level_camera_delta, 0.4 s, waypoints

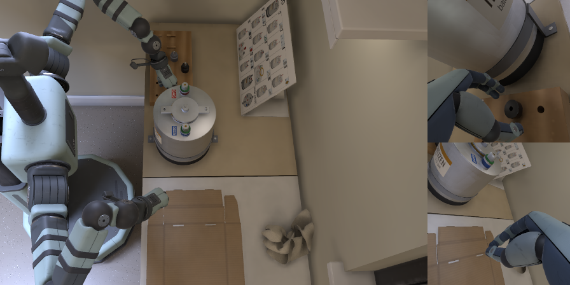R -60 1216 330, 0 100 0, 74 0 68, 0, tips 13 37 104, 14 46 105, 5 37 57, -8 35 50. L -53 1434 833, 0 100 0, -65 0 76, 50, tips 12 -8 104, 20 -71 105, 6 -71 105, -8 -34 55. Base. Camera 2264, 8 91 40, 100 -9 0

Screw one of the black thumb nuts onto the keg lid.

R500500500500500500501t500502499i500497499m500500500r500500500 L502514499500500500489t500493500i500506500m500506500r500500500 B500500500
